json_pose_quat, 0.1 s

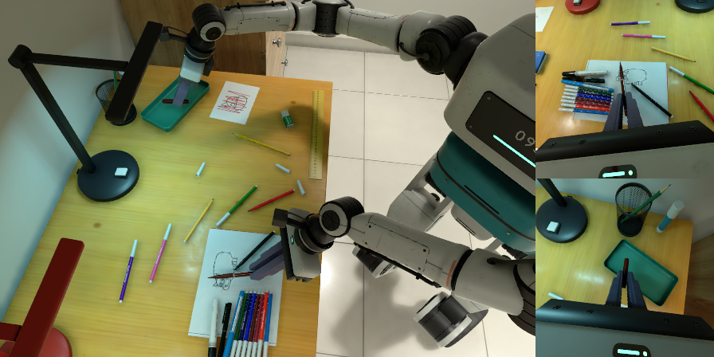R 440 -690 71, 33 -26 -91, -65 -76 -2, 11. L 554 -191 42, 49 -29 -82, -51 -86 0, 9. Camera 725 67 873, -33 -43 -84, -79 61 0
{"right": {"position": [0.440, -0.690, 0.071], "rotation": [0.065, 0.916, -0.340, 0.202], "gripper": 0.011}, "left": {"position": [0.554, -0.191, 0.042], "rotation": [0.080, 0.919, -0.255, 0.291], "gripper": 0.009}}

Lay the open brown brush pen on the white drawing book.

{"right": {"position": [0.425, -0.719, 0.059], "rotation": [0.074, 0.915, -0.343, 0.199], "gripper": 0.000}, "left": {"gripper": 0.000}}
